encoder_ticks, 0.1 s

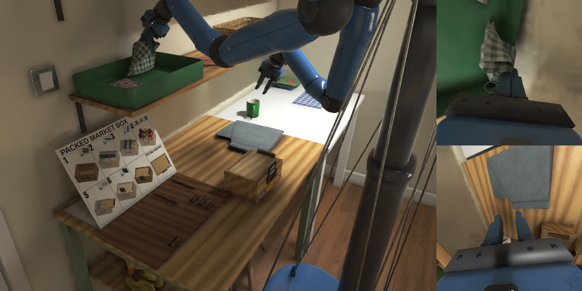R joints 27 1 122 11 -101 -113, 463 -363 296, 40 0 -91, -91 0 -40, 30. L joints -22 59 60 -15 -79 -71, 813 -13 524, 68 0 -73, 73 0 68, 6. Torso joints 836. Base. Camera -127 995 815, 45 -75 -48, -86 -52 0
2355,2056,3440,2173,894,762,30,1803,2718,2736,1879,1151,1242,6,836,0,0,2048

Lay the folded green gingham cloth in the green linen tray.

2355,2056,3439,2173,894,762,30,1806,2738,2686,1881,1173,1245,6,836,0,0,2048
